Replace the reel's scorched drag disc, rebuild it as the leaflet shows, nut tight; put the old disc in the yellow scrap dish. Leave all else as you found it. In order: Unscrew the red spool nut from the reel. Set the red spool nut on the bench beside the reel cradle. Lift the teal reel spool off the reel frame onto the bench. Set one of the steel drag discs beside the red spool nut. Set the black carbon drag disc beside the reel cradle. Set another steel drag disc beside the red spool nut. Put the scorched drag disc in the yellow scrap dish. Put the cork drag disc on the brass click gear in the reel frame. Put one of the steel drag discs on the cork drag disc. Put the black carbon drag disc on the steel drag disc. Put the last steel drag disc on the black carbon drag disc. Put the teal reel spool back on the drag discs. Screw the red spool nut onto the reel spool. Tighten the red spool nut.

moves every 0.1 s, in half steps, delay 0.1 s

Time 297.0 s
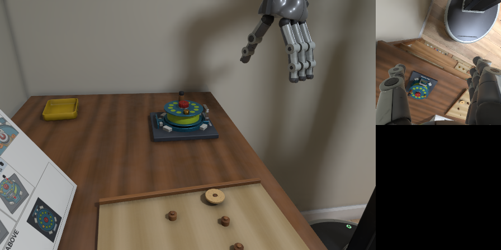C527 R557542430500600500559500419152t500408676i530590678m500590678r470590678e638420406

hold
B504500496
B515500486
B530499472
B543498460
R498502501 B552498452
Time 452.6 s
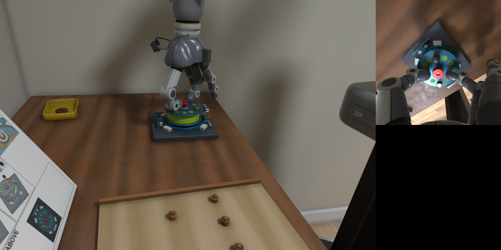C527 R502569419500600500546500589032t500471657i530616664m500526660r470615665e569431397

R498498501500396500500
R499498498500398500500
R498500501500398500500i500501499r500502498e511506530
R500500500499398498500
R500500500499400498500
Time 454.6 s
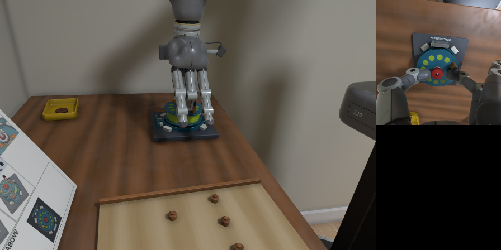C527 R501569418500600500533500406031t500471658i530623659m500526660r470624657e580440428

hold
hold
hold
Rt500504500i500502498m500496500
R500500500500502500500t500505500
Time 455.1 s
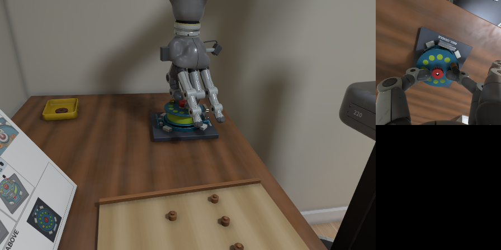C527 R501569419500600500548500412031t500471658i530623659m500526660r470624657e580441429

R500500500500504500500t500505500m500495500
R500500500500504500500t500499500m500495501
R499500498500504500500t500499500m500499500
Rt500505497i500501499m500490495r500497503
R500500500500502500500t500513493i500497502m500481488r500495504
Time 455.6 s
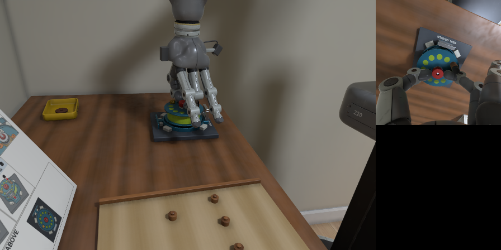C527 R501569418500600500546500411024t500474658i530622660m500521660r470624657e580441429

R500500500500504500500t500517490i500494505m500475484r500493506
R500498500500504500500t500516492i500493506m500476486r500492506
R500498500500506500500t500517492i500494504m500475486r500492506
R500498500500514500500i500495503r500492506
R500498500500528500500i500495503m500474485r500492505
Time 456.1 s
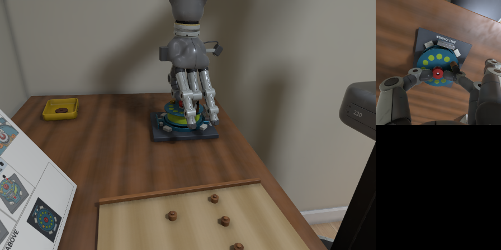C527 R501569418500600500541500409020t500477657i530611668m500520659r470614665e580441429

R500500500500556500500i500493504r500492505e496496491
R500500500500586500500i500492504r500492505
R500500500498598501500i500493504r500492505
R500500500500600500500i500494503m500474484r500492504
R500500500500600500500i500494503r500492504
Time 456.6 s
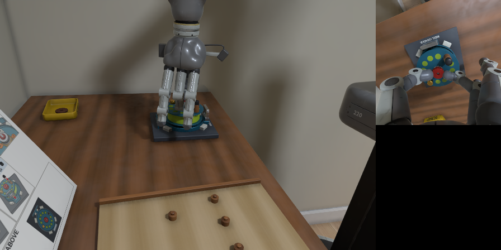C527 R501569419500600500473500404020t500477657i530601673m500520659r470602673e578438424

R498500501500600500500
R498500501498600501500e492492477
R498500501498600501500i500497501r500498501
R501500502500600500500
R498500501500600500500e492490475
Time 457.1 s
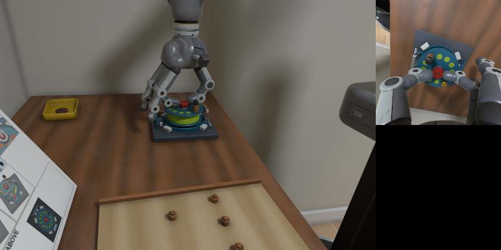C527 R501569419501600499406500467020t500477657i530595676m500520659r470595676e576435416

R498500501501600502500
R499500503501598502500
R500498500500598500500
R500500500500600500500e493494479
R500500500500600500500
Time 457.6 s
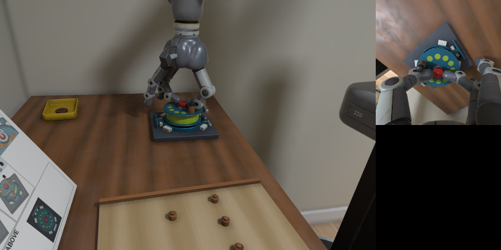C527 R501569419500600499419501558020t500477657i530594676m500520659r470595676e573433409

R501498502501600502500
R499498503503598501500
R499500503502598499500
R498500501500600500500e493498479
R499500503500600500500
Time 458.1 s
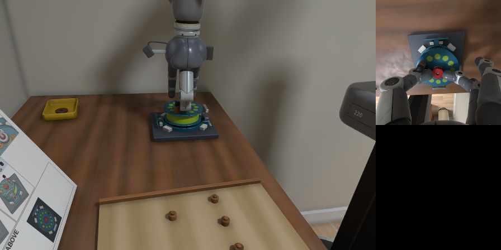C527 R502569419500600500511500599019t500477657i530594676m500520659r470595676e570432401

R499500503500600500500
R498500501500600500500
R498500501502600499500
R500500500502598499500e493498479
R500500500500598500500
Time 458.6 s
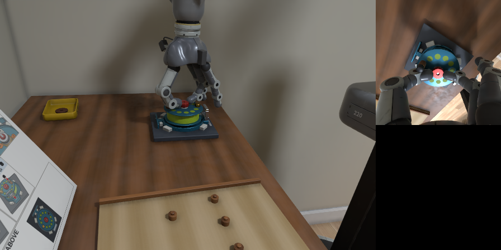C527 R502569419500600500583500556020t500477657i530594676m500520659r470595676e568431395

R501500502500594500500
R500500500502558499500
hold
hold
hold
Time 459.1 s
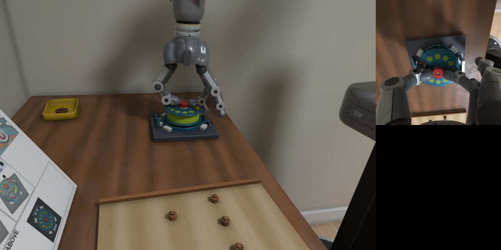C527 R502569419500600500600500505019t500477657i530594676m500520659r470595676e567431390

Rt500508496m500486493
R501500502500498500500t500499500m500499500
R501500502500496500500t500498500m500501500
R501500502499490498500t500497500m500502500
R501500502499454498500t500497500m500503500
R500500500500416500500t500497500m500503500
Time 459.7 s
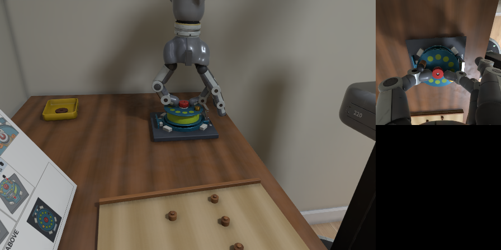C527 R502569419500600500599500514025t500474657i530594676m500522660r470595676e567431391

R500500500500400500500t500497500e511500530
R500500500500396500500t500499500i500507497m500502500r500507497
R499500503500396500500i500519490r500517491
R498500501500398500500i500520489r500517490
R498500501499398498500i500516489m500501500r500516489
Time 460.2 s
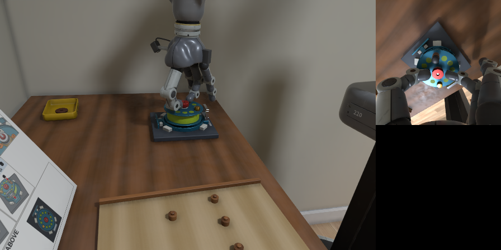C527 R502569419500600501545500589030t500472657i530606671m500525660r470606671e570431397

R498500501499398498500i500512491r500514489
R498500501500398500500i500510492r500511491e511504530
R500500500500398500500i500507494r500507494
R500500500500398500500i500503497r500504497
R497500499500398500500
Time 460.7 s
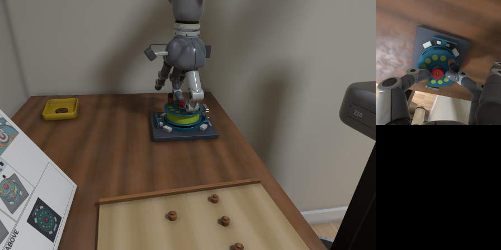C527 R501569419500600501451500587031t500472657i530623659m500526660r470623658e572432404

R499500498499398498500i500504496
R499500498499398498500e512508532
R499500498500398500500
R500500500500398500500
R499500498500398500500
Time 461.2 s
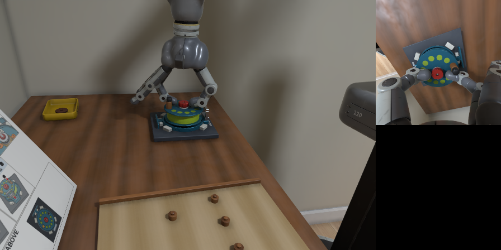C527 R501569419500600500400500506031t500472657i530621660m500526660r470625657e574434412

R499500498499398498500
R502500499499398498500e510512533
R502500499500398500500
R502500499500398500500
R501500497500398500500
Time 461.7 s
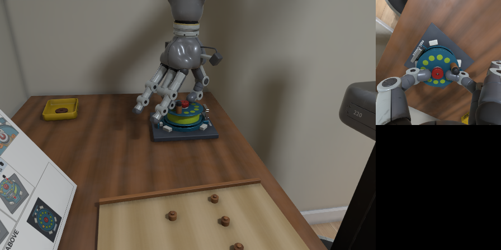C527 R501569419500600500448500415031t500472657i530622660m500526660r470625657e577437421

R500500500500398500500e512516532
R502500499500398500500
R501500502500398500500
R502500499500404500500
R500500500500442500500e506510519
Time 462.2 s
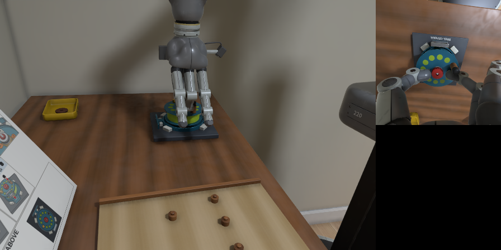C527 R501569419500600500541500409031t500472657i530622660m500526660r470625657e580441429

R500502500500482500500
hold
hold
Rt500500501
Rt500505501i500503497m500495500
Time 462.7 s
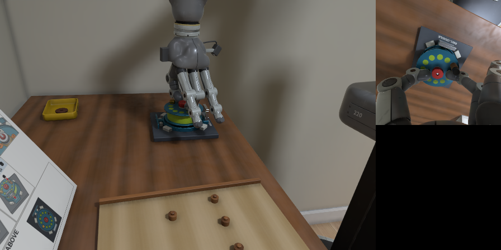C527 R501569419500600500548500413031t500472657i530622660m500526660r470625657e580442430

hold
R500498500500502500500m500495500
R502500499500504500500t500498500m500495500
R502500499500504500500t500503497i500503497m500492496r500498502
R500500500500504500500t500510494i500499500m500483490r500493506
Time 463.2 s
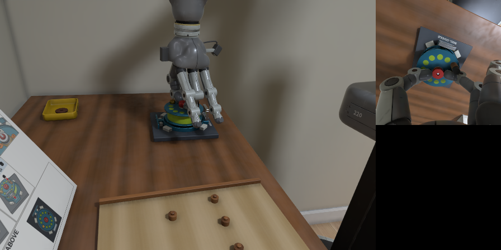C527 R501569418500600500547500412024t500474659i530621661m500521661r470625657e580441430

Rt500517490i500496503m500475484
R500498500500504500500i500494505r500492506
Rt500514494i500494504m500480489r500492506
R500498500500504500500t500510496i500494504m500485493r500492506
R500498500500506500500t500507497m500488495r500492505
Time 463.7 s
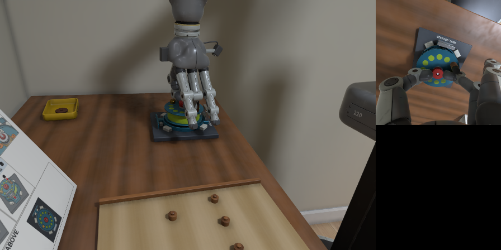C527 R501569419500600500544500410020t500476657i530610669m500520659r470614666e580441430

R500498500500516500500t500507497i500494504r500492505
R500498500500532500500r500492505
R500500500500562500500t500508497i500497502r500492505
R500500500500588500500t500510496i500500499m500484492r500493504e492488477
R500498500500598500500t500512495m500481490
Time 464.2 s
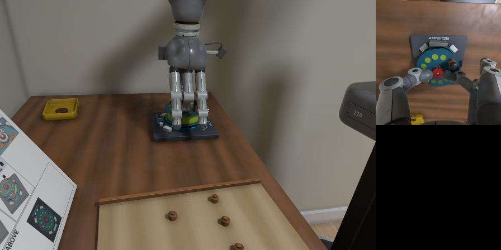C527 R501569419500600500499500400021t500476657i530604673m500520660r470601674e579439426

R500500500500598500500t500513494i500500499m500479488
R498500501500598500500t500515492i500495503m500476486r500498501
R500498500500598500500t500516491i500493504m500474484e492490475
R498498501500598500500
R498500501500598500500i500497501r500499500
